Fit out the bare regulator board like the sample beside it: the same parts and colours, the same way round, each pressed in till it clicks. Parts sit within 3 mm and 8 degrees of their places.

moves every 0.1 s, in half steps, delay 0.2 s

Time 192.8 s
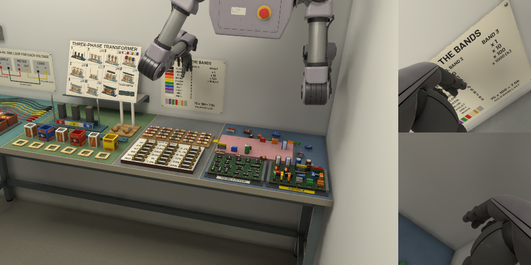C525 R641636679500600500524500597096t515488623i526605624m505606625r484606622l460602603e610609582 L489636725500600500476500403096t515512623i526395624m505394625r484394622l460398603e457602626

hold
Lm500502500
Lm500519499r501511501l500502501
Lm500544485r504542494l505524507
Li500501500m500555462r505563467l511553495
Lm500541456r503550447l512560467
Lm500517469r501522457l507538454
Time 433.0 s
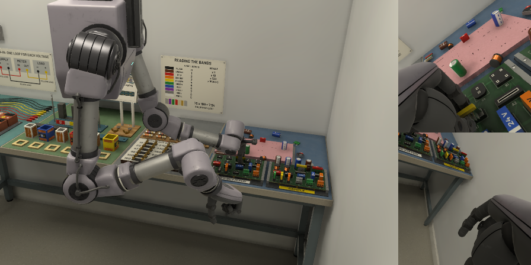C525 R524670476501600500581499559027t515518624i523575626m505543574r489540566l473537559e428641470 L553702619505600504477505403003t514464624i521446626m505446623r488457556l472460551e465638582

L476544491
hold
L475542489
hold
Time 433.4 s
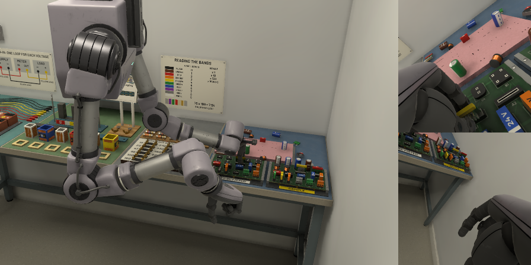C525 R524670477501600500581499559027t515518624i523575626m505543574r489540566l473537559e428641470 L553702619505600505477506403003t514464624i521446625m505446623r488457556l472460551e465639582

hold
L481532493
L488522497
L494512501
L499502503t506464482i498520491m500515492
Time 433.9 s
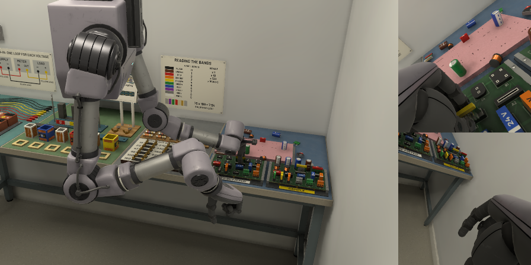C525 R524670476501600500581499559027t515518624i523575626m505543574r489540566l473537559e428641470 L553702619505600504477505403003t514463624i521445625m505445623r488457556l472460551e465639582

L499502503t502487496i499507498m500505498
Lt500501500i500499500m500500499
hold
Lt500500499m500500499
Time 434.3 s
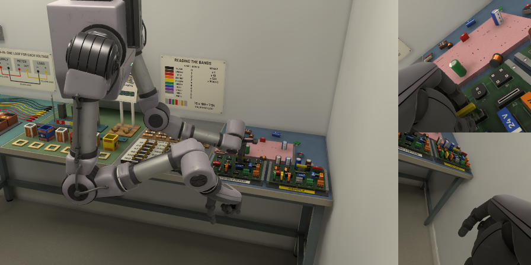C525 R523670476501600500581499559027t515518624i523575626m505543574r489540566l473537559e428641470 L553702620503600503477504403005t514464624i521445626m505444624r488457556l472460551e466638582

Lt500500499i500499500m500499500
Lt500502500i500497500m500497500
Lt500505500i501492500m500492501r500501503l500501502
Lt501506500i501492499m500491501r500502506l500501504
Lt501503500i500495499m500495501r500503506l500501505
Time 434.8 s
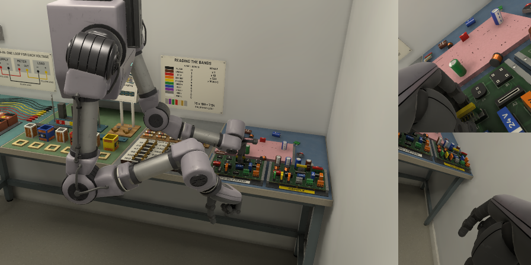C525 R523670476501600500581499559027t515518624i523575626m505543574r489540566l473537559e428641470 L553702620503600503477504403010t514467624i521443626m505442624r488457556l472460551e466638582

L500498500i500499500m500499501r500501506l500501505
L500492500m500502500r500500504l500501504
L500484500t500499500r500500503l500501503
L502470499m500501500
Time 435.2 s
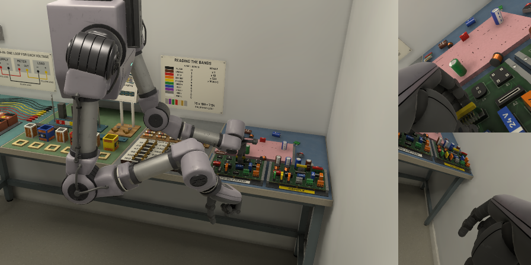C525 R523670476501600500581499559027t515518624i523575626m505543574r489540566l473537559e428641470 L553702620503600503477504403021t515471624i522436625m505435625r489460563l473462556e466638582

L502458499r500500501l500500501
L500448500
L500440500
L500436500
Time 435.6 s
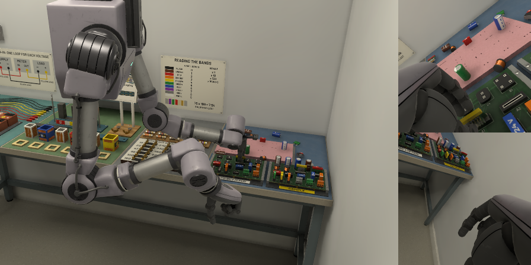C525 R523670476501600500581499559027t515518624i523575626m505543574r489540566l473537559e428641470 L553696620503600503477504403019t515470624i522436626m505436625r489460566l473462559e465638582

L500440500
L500462500
hold
hold
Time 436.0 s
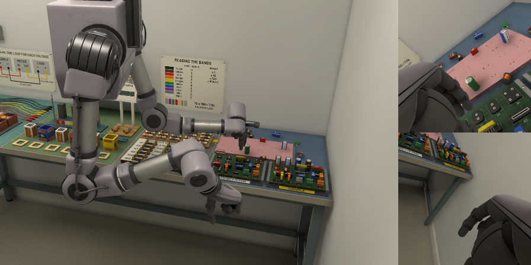C525 R523670476501600500581499559027t515518624i523575626m505543574r489540566l473537559e428641470 L553683620503600503477504403019t515470624i522436626m505436625r489460566l473462559e465639582

hold
L491498491501516502500
L483494481501532502500
L476494476500538500500
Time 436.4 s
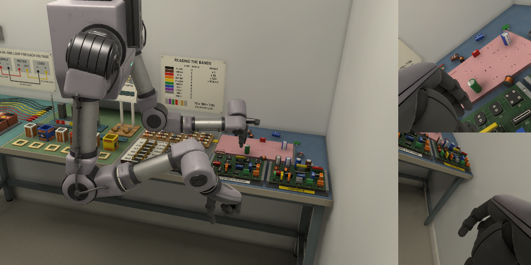C525 R523670476501600500581499559027t515518624i523575626m505543574r489540566l473537559e428641470 L553681620503600503476504403019t515470624i522436626m505436625r489460566l473462559e465639581

L478494475500536500500
L480492476500536500500
L480492476500536500500
L480494476501536502500
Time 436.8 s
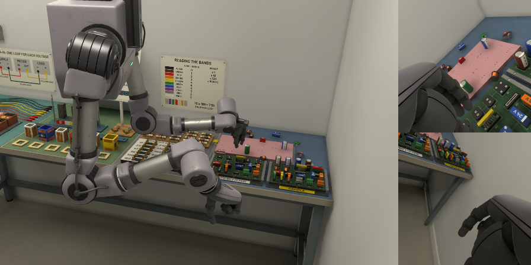C525 R523670476501600500581499559027t515518624i523575626m505543574r489540566l473537559e428641470 L548680614503600503450504413019t515470624i522436626m505436625r489460566l473462559e455641579

L480494476501536502500
L480492476498538501500
L479494477498536501500
L479494477500536500500
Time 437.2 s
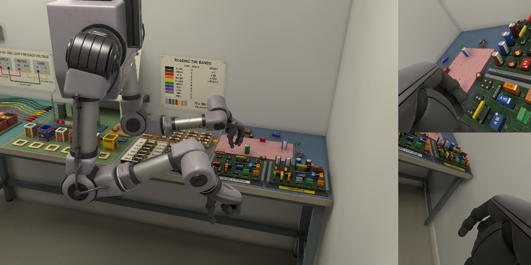C525 R523670476501600500581499559027t515518624i523575626m505543574r489540566l473537559e428641470 L544678609503600502428504430019t515470624i522436626m505436625r489460566l473462559e446642577

L480494474500536500500
L480492474498536501500
L480492476499536503500
L481492478501538502500
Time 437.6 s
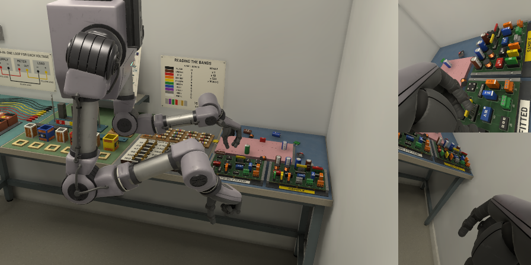C525 R523670476501600500581499559027t515518624i523575626m505543574r489540566l473537559e428641470 L540677604503600502414503449019t515470624i522436626m505436625r489460566l473462559e439642577

L480494476500536500500
L479494477498536501500
L479492477498536501500
L481492478501536502500
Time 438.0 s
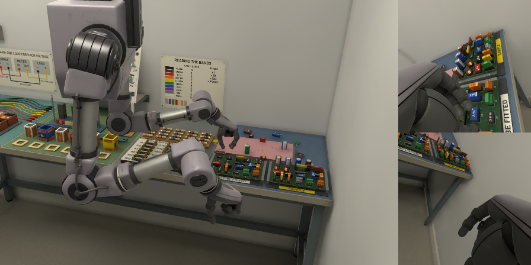C525 R523670476501600500581499559027t515518624i523575626m505543574r489540566l473537559e428641470 L535675598502600501402503478019t515470624i522436626m505436625r489460566l473462559e433642577

L480492476501536502500
L480494474498538501500
L479494477498536501500
L479492477499536503500
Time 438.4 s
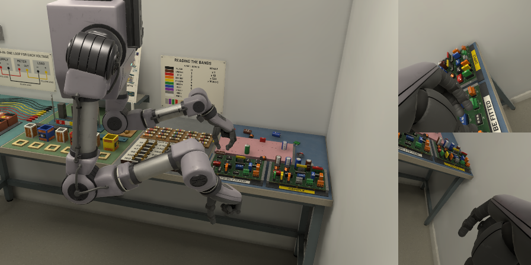C525 R523670476501600500581499559027t515518624i523575626m505543574r489540566l473537559e428641470 L531673593502600501400502506019t515470624i522436626m505436625r489460566l473462559e429641580

L480492476499536503500
L480494476498536501500
L480492476500538500500
L480494476501536502500
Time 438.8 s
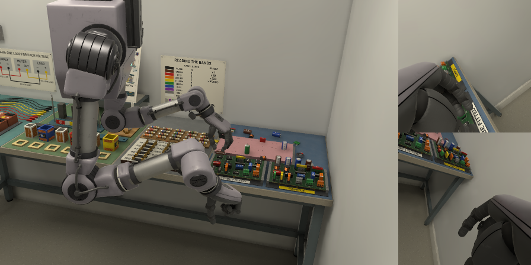C525 R523670476501600500581499559027t515518624i523575626m505543574r489540566l473537559e428641470 L526672588501600500405501533019t515470624i522436626m505436625r489460566l473462559e427641583

L483492477499534503500
L490496487498522501500
L497498497
hold
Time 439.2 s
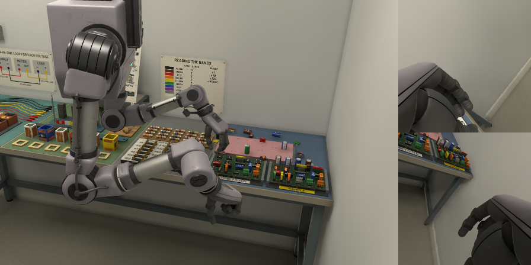C525 R523670476501600500581499559027t515518624i523575626m505543574r489540566l473537559e428641470 L522670583500600500417500555019t515470624i522436626m505436625r489460566l473462559e426641586

hold
L500500500
hold
R498500501
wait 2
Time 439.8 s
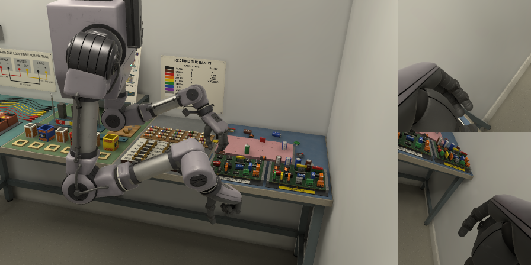C525 R523670476501600500581499559027t515518624i523575626m505543574r489540566l473537559e428641470 L522670583500600500418500557019t515470624i522436626m505436625r489460566l473462559e426641587

hold
B501500502
B505501507
L500500500 B510502516
B516504525
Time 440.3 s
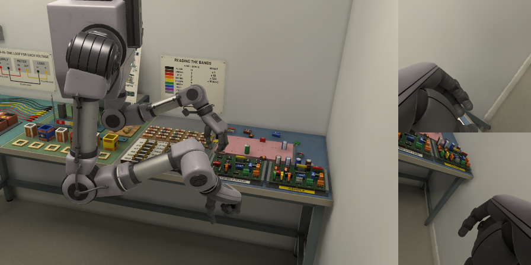C525 R523670476501600500581499559027t515518624i523575626m505543574r489540566l473537559e428641470 L522670583500600500417500556019t515470624i522436626m505436625r489460566l473462559e426641587

B522505533
B528507541
B532508548
B536509554
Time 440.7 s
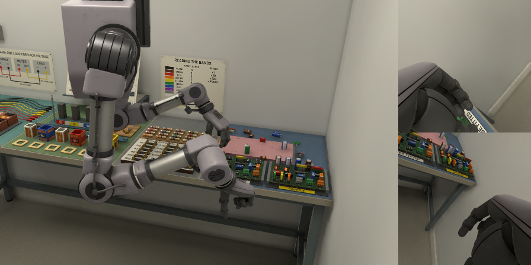C525 R533670484501600500577500564027t515518624i523575626m505543574r489540566l473537559e438641472 L524670591500600500414500551019t515470624i522436626m505436625r489460566l473462559e429641588

B540510560
B544511566
B547513572
B550514576
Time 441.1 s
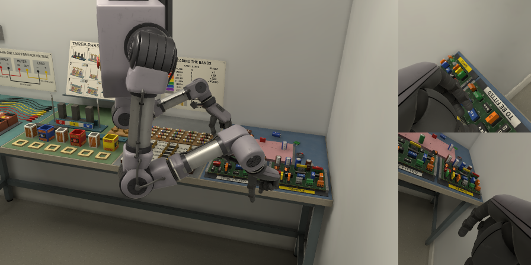C525 R557670509500600500564500577027t515518624i523575626m505543574r489540566l473537559e462641478 L528670612500600500406500534019t515470624i522436626m505436625r489460566l473462559e434641591

B552514578
B553514580
B553515582
B554516583
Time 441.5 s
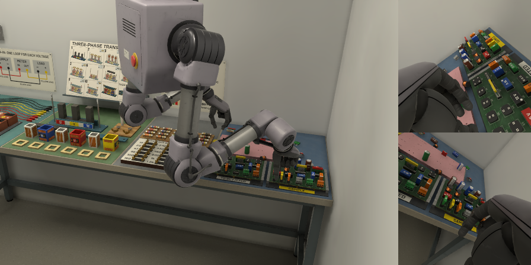C525 R577670541500600500547500588027t515518624i523575626m505543574r489540566l473537559e494641494 L529670637501600500401501514019t515470624i522436626m505436625r489460566l473462559e441641598

B555516583
B554515582
B552514579
B551514578
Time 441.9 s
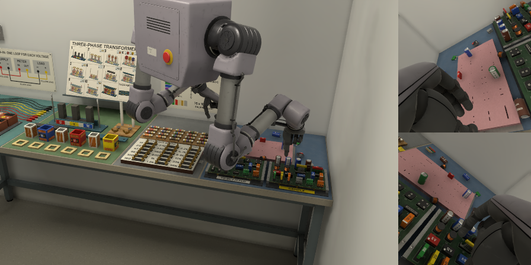C525 R594670591500600500521500598027t515518624i523575626m505543574r489540566l473537559e524641519 L521670669501600500401501486019t515470624i522436626m505436625r489460566l473462559e447641606

B548513574
B544512567
B542511563
B537509556
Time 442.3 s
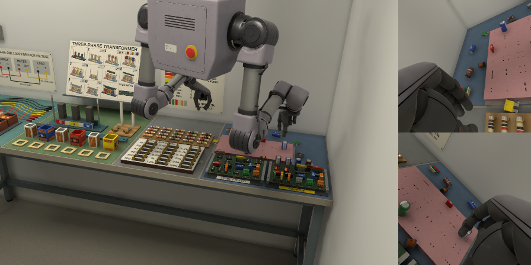C525 R597670633500600500498500600027t515518624i523575626m505543574r489540566l473537559e545641547 L508670693501600500407501464019t515470624i522436626m505436625r489460566l473462559e450641615

B533508551
B528507543
B524506536
B519504528
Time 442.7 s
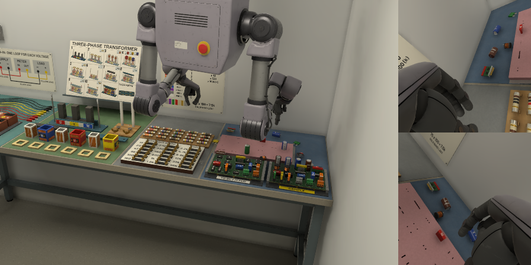C525 R593670663500600500482500598027t515518624i523575626m505543574r489540566l473537559e556641572 L496670707500600500414501450019t515470624i522436626m505436625r489460566l473462559e451641622

B513502519
B507501510
hold
hold
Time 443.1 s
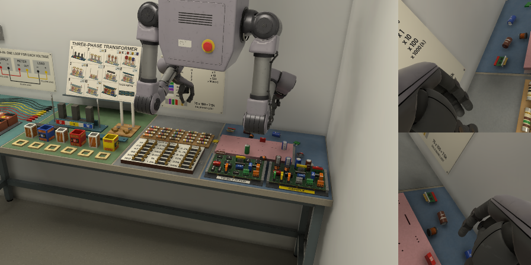C525 R590670677500600500474500597027t515518624i523575626m505543574r489540566l473537559e561641585 L489670714500600500418500443019t515470624i522436626m505436625r489460566l473462559e452641626

hold
hold
hold
R495518513494486505500t500501500i500499500
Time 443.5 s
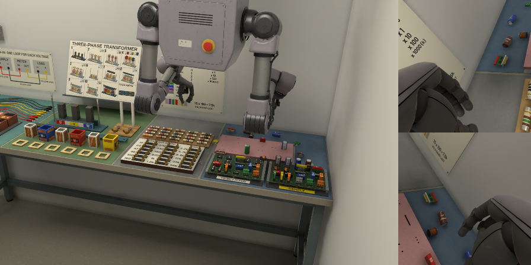C525 R590670677500600501474499597027t515518624i523575626m505543574r489540566l473537559e561641586 L489670714500600500418500443019t515470624i522436626m505436625r489460566l473462559e452641626

R490536526489474509500
R489542538488468512500t500505499i499495499m500500499r500500499l500500499
R487542534488468512500t500501500i500499500m500501500r500500501l500501500
R488542532487468510500r500500501
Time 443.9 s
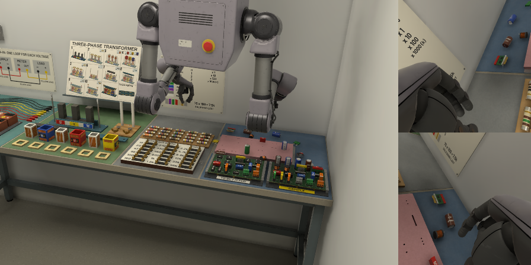C525 R588674679497600496465502594026t515518624i523574625m505543574r489540566l473537559e564642590 L489670714500600500418500443019t515470624i522436626m505436625r489460566l473462559e452641626

R486542533487470510500t500505500i500496500m500500499r500500499l500500499
R485544535488468512500t500501500i500499500m500499500r500500499l500499500
R487544534488468512500t500502500i500498500
R487542534488470512500t500499500i500502500m500500501r500500501l500500501
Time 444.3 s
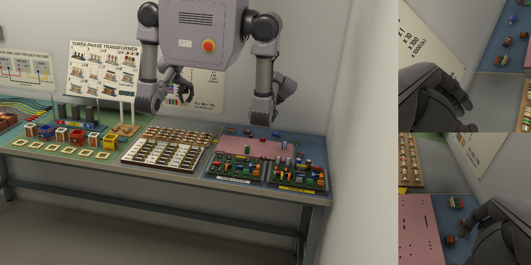C525 R585685687490598483441507580020t515522624i523571625m505544574r489540566l473538559e568642605 L489670714500600500418500443019t515470624i522436626m505436625r489460566l473462559e452641626

R487542534487470510500
R487542534487468510500
R485540531489470509500
R490524517492482506500
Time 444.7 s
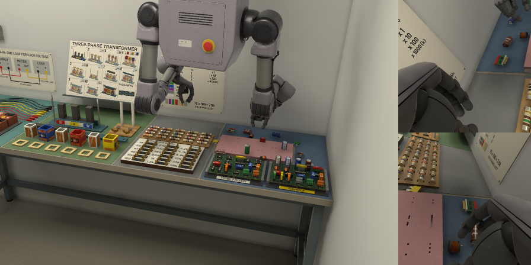C525 R582693693487595473425508566021t515522624i523572625m505543574r489540566l473537560e572639623 L489670714500600500418500443019t515470624i522436626m505436625r489460566l473462559e452641626

hold
R501502497500500500500
hold
R497504503
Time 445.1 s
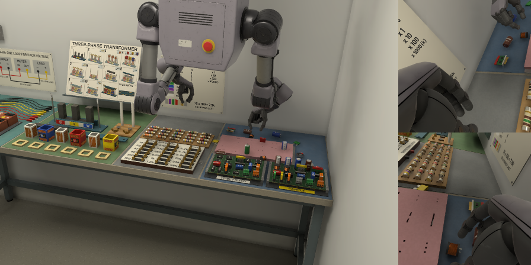C525 R580698697486593465416508554021t515522624i523572625m505543575r489540566l473538560e573634635 L489670714500600500418500443019t515470624i522436626m505436625r489460566l473462559e452641626

R486522508498500496500
R473542514498498495500
R474542511499498494500
R486534504
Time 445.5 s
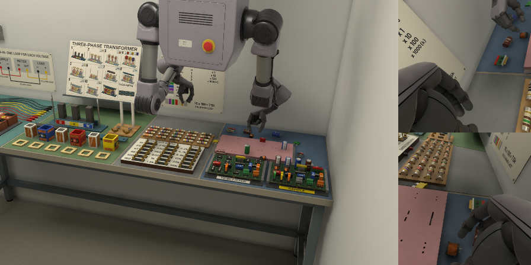C525 R579702698488593464416509554021t515522624i523572625m505543575r489540566l473538560e573634636 L489670714500600500418500443019t515470624i522436626m505436625r489460566l473462559e452641626

R497528497
R499520498
R500510500
hold
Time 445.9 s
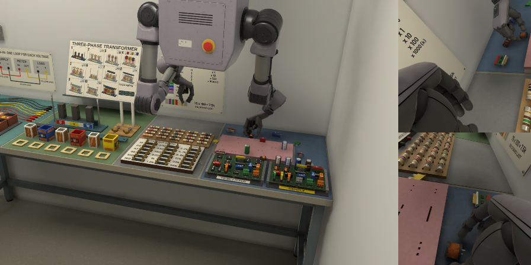C525 R576709699490593464416511553021t515522624i523572625m505543575r489540566l473538560e571632640 L489670714500600500418500443019t515470624i522436626m505436625r489460566l473462559e452641626

hold
Rt500501500
Rt500504500i500496500
hold
Rt500504500i500496500
Rt500503500i500496500
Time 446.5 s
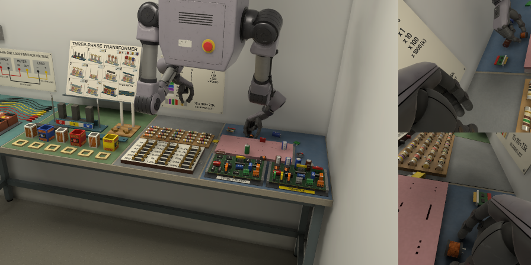C525 R576709699490593464416511553018t515524624i523570625m505543575r489540566l473538560e571632640 L489670714500600500418500443019t515470624i522436626m505436625r489460566l473462559e452641626

Rt500503500i500496500
Rt500503500i500496500
Rt500503500i500496500
Rt500503500i500496500
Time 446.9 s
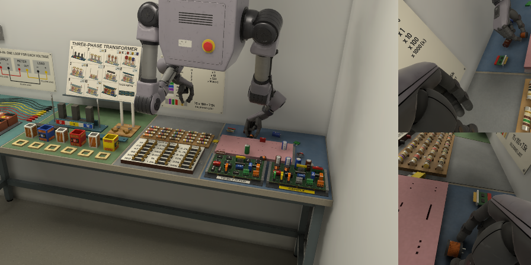C525 R576709699490593464416511553012t515528624i522565625m505543575r489540566l473538560e571632640 L489670714500600500418500443019t515470624i522436626m505436625r489460566l473462559e452641626

Rt500503500i500496500
Rt500503499i500497499m500500499r500500499
Rt501508498i500493497m500500497r500500497l500500498
Rt501512497i499489496
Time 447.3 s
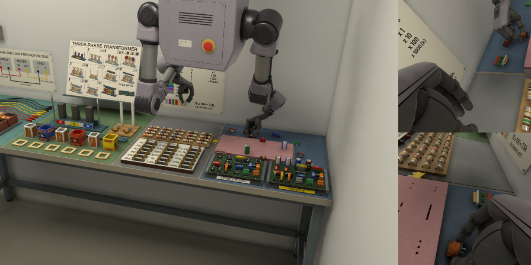C525 R576709699490593464416511553009t515529624i522563626m505543575r489540566l473538560e571632640 L489670714500600500418500443019t515470624i522436626m505436625r489460566l473462559e452641626

Rm500500497r500500497l500500497
Rt502512497i499489497m500500497r500500497
Rm500500497r500500497l500500498
Ri499489496m500500497r500500497l500500498
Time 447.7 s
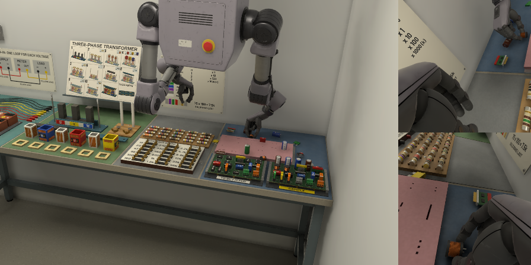C525 R576709699490593464416511553007t514531624i522562625m505543571r489540563l473538557e571632640 L489670714500600500418500443019t515470624i522436626m505436625r489460566l473462559e452641626

R500496500m500500497r500501497l500500498 L502500499502500499500t500502500i500498500m500498500
R498480501 L513496499510504493500t500506500i501494500m500494500
R497464503499502503500m500500497r500501498l500501498 L524494496518510487500t500507500i501493500m500493500
R486458508499510512500 L530494493521512484500
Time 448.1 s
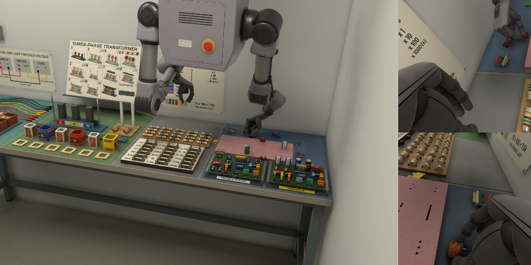C525 R576709699490593464416511553007t514530624i522561625m505544567r488541559l473538555e571632640 L490670714501600502418502443021t515471624i522435626m505435625r489460566l473462559e452641626

R475456513501518522500t503512497m500500497r500501498l500501498 L532494494522512481500
R469460514501522526500 L533494496523512483500
R467464515501522526500 L531494495523512483500
R465466516502522528500m500501499r500501499l500501499 L531494495523512483500
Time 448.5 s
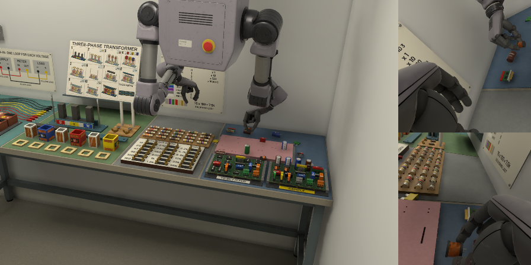C525 R572699701477591466421503561007t514530624i522561625m505544564r488542557l473539552e570633637 L497668713514598517414520453033t515477624i523429626m505429625r489460566l473462559e452640619

R463466515502522530500 L529494496523512483500
R465468514500524529500 L531496495523512483500
R465466514500524529500 L532496494522514481500
R465466514502524528500 L531496495522514481500
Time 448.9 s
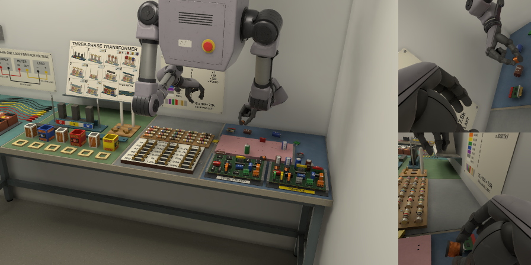C525 R563692705454585473433487573007t514530624i522561625m505544563r488543555l472540551e571635633 L504667713528591531414538465034t515477624i523429626m505429625r489460566l473462559e451639614

R465468514502522528500 L530496498523512483500
R463468515502522530500 L531496497523512483500
R465468514502524528500 L531496497523512483500
R462468513502524528500t504512496l500501499 L531496495523514483500
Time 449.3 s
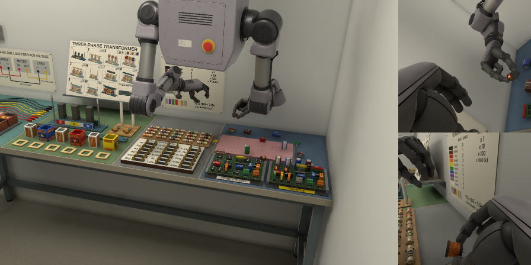C525 R555684708434573483450474583007t514530624i522561625m505545563r488543555l472540551e570637627 L511666712542580543418554481034t515477624i523429626m505429625r489460566l473462559e449638612

R462470513502522528500 L531496495521514484500
R463468515502522528500 L532496499522512481500
R463468515502524528500 L532496499522512481500
R462468513502524528500 L530496498521514484500
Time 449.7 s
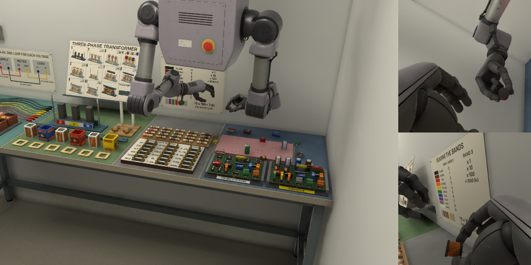C525 R546676712419558497471465589007t515530624i522561625m505545563r488543555l472541550e566639621 L519664712556566550424565499034t515477624i523429626m505429625r489460566l473462559e447638614

R463472510502522528500 L528496498521512484500
R477482508501514517500 L517498499515508489500
L506500499
R500498500501500502500
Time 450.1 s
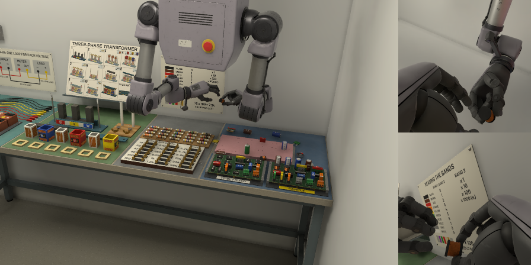C525 R538669715409541511493460592007t515530624i522561625m505545563r488543555l472541550e559641615 L525663711567550554433573516034t515477624i523429626m505429625r489460566l473462559e445639618

hold
hold
L519510503499506503500
L537520505500512504500
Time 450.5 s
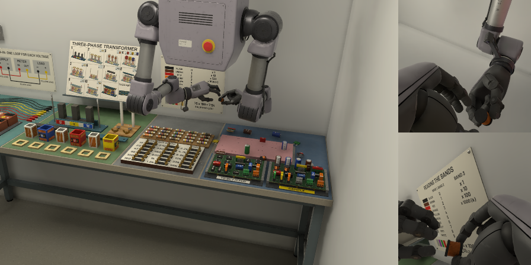C525 R538669716409540512495460591007t515530624i522561625m505545563r488543555l472541550e558641615 L526663711568549554434573517034t515477624i523429626m505429625r489460566l473462559e445639619

L539520509502510504500
L526514510
L511508506
hold
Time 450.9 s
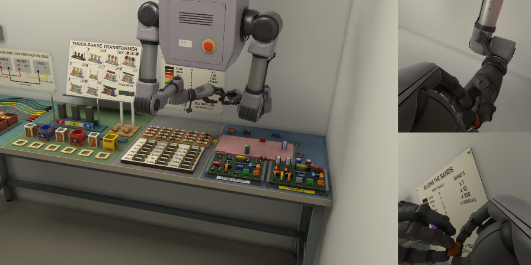C525 R538669716409540512494460591007t515530624i522561625m505545563r488543555l472541550e558641615 L532666713570550550434572522034t515477624i523429626m505429625r489460566l473462559e452641623

hold
Lt500499500i500502500m500502500
Lt500495500i499506500m500505500
hold
Li499506500m500505500
